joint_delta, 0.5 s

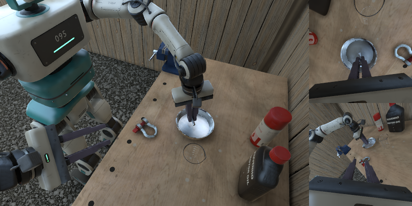R joints 137 86 -137 116 -34 49 162, 432 -209 202, 29 84 -46, 54 -54 -64, 34. L joints 102 -3 -123 43 -64 75 -15, 626 60 57, 11 8 -99, -81 -56 -14, 8. Torso joints 366. Camera 677 -383 641, -28 59 -76, 91 42 -1

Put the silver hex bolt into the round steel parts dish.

L471495493490489479501522
